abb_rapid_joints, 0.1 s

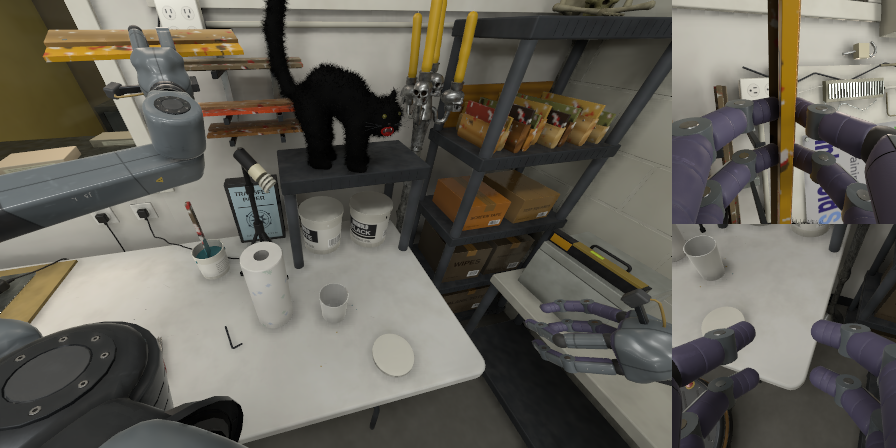R joints 48 82 -60 112 -62 45 -145, 580 -170 1034, 31 68 -66, 91 -42 0, 45, tips 22 -32 176, 22 32 176, -22 32 176, -22 -32 176. L joints 75 122 -73 131 -12 -72 -81, 465 702 1471, 48 82 32, -16 -28 95, 2, tips 22 11 174, 22 -11 174, -22 -10 174, -22 11 175. Torso joints 674. Head 32 38. Camera 124 47 1509, 67 42 -61, 53 -85 0
T_ROB_R: MoveAbsJ [47.7,81.6,-60.5,111.9,-61.8,45.0,-144.6], vmax, fine, tool0;
T_ROB_R: g_MoveTo 44.9;
T_ROB_R: Set_thumb [22.2,-32.1,176.0];
T_ROB_R: Set_index [22.1,32.0,176.2];
T_ROB_R: Set_middle [-22.1,32.2,175.8];
T_ROB_R: Set_ring [-22.1,-32.2,175.7];
T_ROB_L: MoveAbsJ [75.1,121.9,-73.3,130.7,-12.3,-71.5,-81.2], vmax, fine, tool0;
T_ROB_L: g_MoveTo 1.9;
T_ROB_L: Set_thumb [22.1,10.6,174.5];
T_ROB_L: Set_index [22.1,-10.5,174.4];
T_ROB_L: Set_middle [-22.1,-10.2,174.4];
T_ROB_L: Set_ring [-22.1,10.9,174.5];
Set_torso [674.1];
Set_head [32.1,37.9];

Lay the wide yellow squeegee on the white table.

T_ROB_R: MoveAbsJ [47.7,81.7,-60.5,112.0,-61.7,44.9,-144.7], vmax, fine, tool0;
T_ROB_R: g_MoveTo 44.8;
T_ROB_R: Set_thumb [22.2,-32.0,176.1];
T_ROB_R: Set_index [22.1,31.8,176.2];
T_ROB_R: Set_middle [-22.1,31.6,176.4];
T_ROB_R: Set_ring [-22.1,-32.1,176.3];
T_ROB_L: MoveAbsJ [70.9,116.0,-79.6,128.0,-27.2,-84.3,-75.4], vmax, fine, tool0;
T_ROB_L: g_MoveTo 0.0;
T_ROB_L: Set_thumb [22.0,-25.8,150.8];
T_ROB_L: Set_index [22.1,39.3,137.0];
T_ROB_L: Set_middle [-22.1,40.2,136.1];
T_ROB_L: Set_ring [-22.1,-38.7,136.7];
Set_head [32.1,38.0];
